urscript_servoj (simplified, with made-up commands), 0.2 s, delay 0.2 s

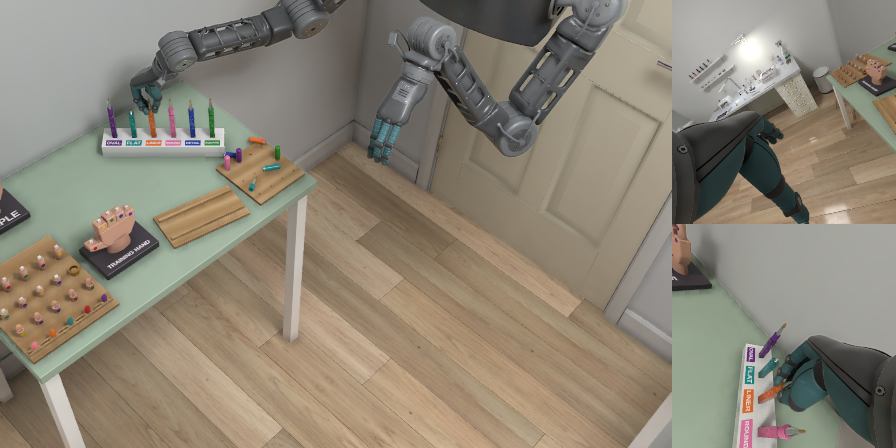R joints 12 30 18 77 -4 -82 62, 471 -645 890, 0 9 -100, 10 -99 -9, 3, tips 11 39 123, 25 54 125, 6 59 125, -10 43 56. L joints 25 -9 -37 120 -16 -115 29, 460 -3 1138, 0 0 -100, -100 0 0, 96, tips 15 12 123, 21 -106 124, 4 -106 125, -13 -107 122. Torso joints 467. Base. Camera 1612 474 2301, -58 -29 -76, -52 85 7
right: servoj([0.2016, 0.5234, 0.3056, 1.3361, -0.0625, -1.4352, 1.0871])
right: rq_move(248)
right: set_thumb([0.011, 0.039, 0.123])
right: set_index([0.025, 0.054, 0.125])
right: set_middle([0.006, 0.059, 0.125])
right: set_ring([-0.010, 0.043, 0.056])
left: servoj([0.4427, -0.1606, -0.6414, 2.0877, -0.2743, -2.0034, 0.4987])
left: rq_move(0)
left: set_thumb([0.015, 0.012, 0.123])
left: set_index([0.021, -0.106, 0.124])
left: set_middle([0.004, -0.106, 0.125])
left: set_ring([-0.013, -0.107, 0.122])
set_torso([0.467])
set_base([0.000, 0.000, 0.0000])

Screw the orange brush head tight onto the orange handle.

right: servoj([0.0867, 0.6005, 0.3247, 1.3936, 0.1916, -1.2612, 0.7106])
right: rq_move(225)
right: set_thumb([0.011, 0.034, 0.123])
right: set_index([0.024, 0.059, 0.125])
right: set_middle([0.006, 0.064, 0.125])
right: set_ring([-0.010, 0.042, 0.056])
